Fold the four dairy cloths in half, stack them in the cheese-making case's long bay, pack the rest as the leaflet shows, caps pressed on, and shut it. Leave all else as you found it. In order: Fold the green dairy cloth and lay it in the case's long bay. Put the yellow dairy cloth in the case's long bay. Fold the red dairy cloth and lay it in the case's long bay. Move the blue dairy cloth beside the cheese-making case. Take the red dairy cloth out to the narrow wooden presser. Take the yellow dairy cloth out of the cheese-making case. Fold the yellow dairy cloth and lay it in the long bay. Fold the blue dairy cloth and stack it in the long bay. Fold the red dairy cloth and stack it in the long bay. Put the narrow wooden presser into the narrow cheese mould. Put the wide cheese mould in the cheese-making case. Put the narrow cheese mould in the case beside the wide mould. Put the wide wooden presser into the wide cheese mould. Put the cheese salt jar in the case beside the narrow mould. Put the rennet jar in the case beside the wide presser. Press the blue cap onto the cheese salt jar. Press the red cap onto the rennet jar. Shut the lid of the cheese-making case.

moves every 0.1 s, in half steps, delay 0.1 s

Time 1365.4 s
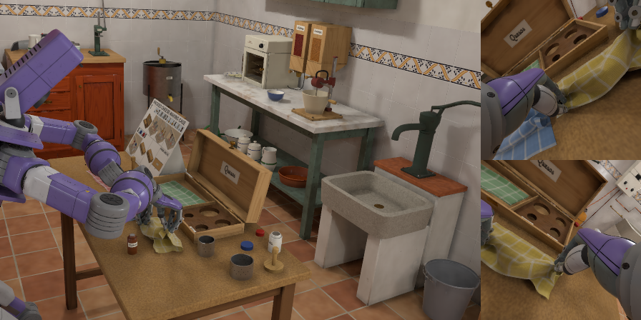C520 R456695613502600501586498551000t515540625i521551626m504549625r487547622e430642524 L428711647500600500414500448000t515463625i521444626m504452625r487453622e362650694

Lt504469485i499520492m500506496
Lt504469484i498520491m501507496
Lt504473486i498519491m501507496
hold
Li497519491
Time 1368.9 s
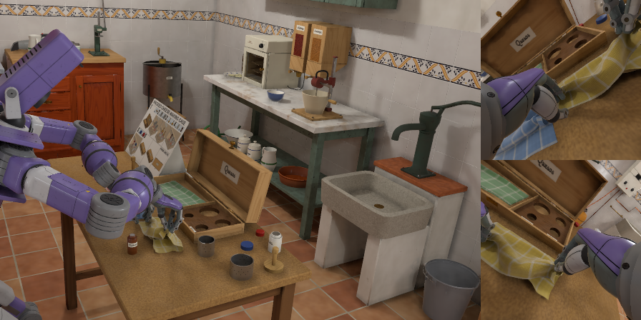C520 R456695613502600501586498551000t515540625i521551626m504549625r487547622e430642524 L428709646506600503414507449022t515470624i521434625m504433625r488432622e362650695

L503512503501500498500t500497500i500502500m500501500r500505500
L502512501t500505501i500498500m500499500r500501500e504500499
L501512502i500499500m500499500r500499500
L501514502t500504501
L501514502t500504501
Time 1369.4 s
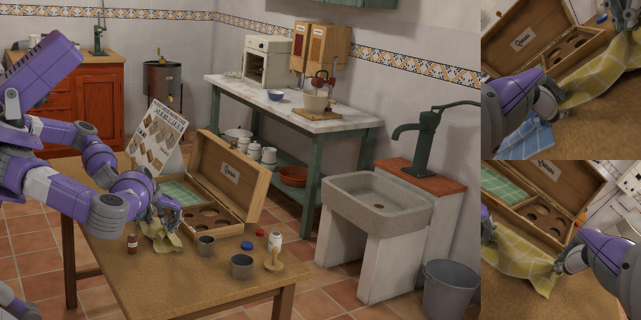C520 R456695613502600501586498551000t515540625i521551626m504549625r487547622e430642524 L428711647508600504414509449021t515470623i521434625m504434625r488434622e362651695

Lt500504501
Lt500505501
Lt500505502
Lt500506502
hold
Lt501507502
Lt501502501i500502500m500502500r500503500
L501516502t500498500i500504500m500505500r500505500
L504516505t500497500i500504500r500505500
L506516507i500505500m500505500r500505500
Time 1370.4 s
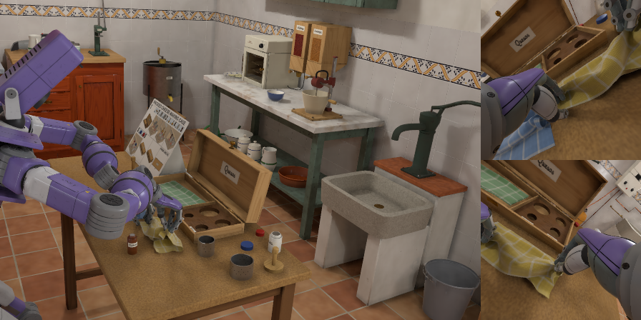C520 R456695613502600501586498551000t515540625i521551626m504549625r487547622e430642524 L429711647508600504414508449019t514471624i521437625m504437625r488436622e362651695

L509518508t501496500i500505500m500505500r500505500
L509518510t501495500i500505500m500505500r500505500
L507518510t502493500i500505500m500505500r500505500
L507520510t502491499i500505500m500505500r500505500
Lt502489499i500505500m500505500r500505500
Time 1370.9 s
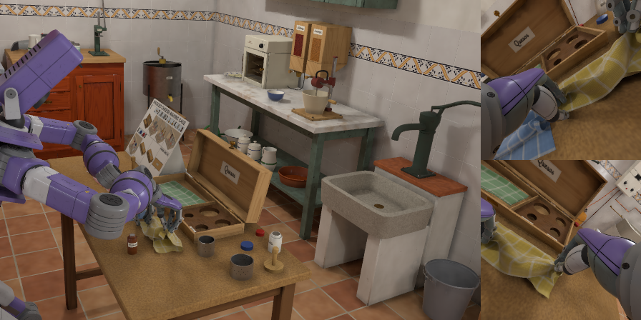C520 R456695612502600501586498551000t515540625i521551626m504549625r487547622e430642524 L430710647507600503414508450016t513475626i521444625m504444625r488443622e362650694

L504520507t502487499i500505500m500505500r500505500
Lt502486499i500505500m500505500r500506500
L502518508t502485498i500506499m500505500r500506500
L502518508t502482498m500504500
Lt502482498m500503500
